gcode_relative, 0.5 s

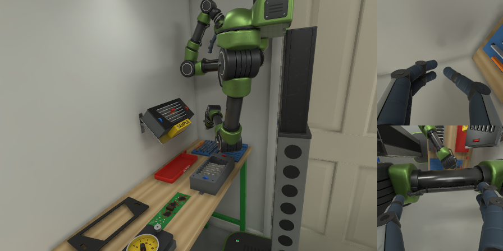R 253 -230 1513, 0 0 -100, 100 0 0, 126, tips 0 -75 146, 12 74 147, -12 74 147. L 411 -364 1037, 45 -85 -27, 6 33 -94, 11, tips 0 14 145, 12 -13 146, -12 -13 146. Base. Camera -54 969 1471, 40 -86 -31, -92 -40 -7

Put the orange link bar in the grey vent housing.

T2 G91 G1 X-2.1 Y-24.0 Z-37.3 A23.2 B-12.3 C-28.3 S12.0
T2 M100 (thumb) 0.0 1.2 1.3
T2 M100 (index) 0.0 -1.2 0.8
T2 M100 (middle) 0.0 -0.8 1.1
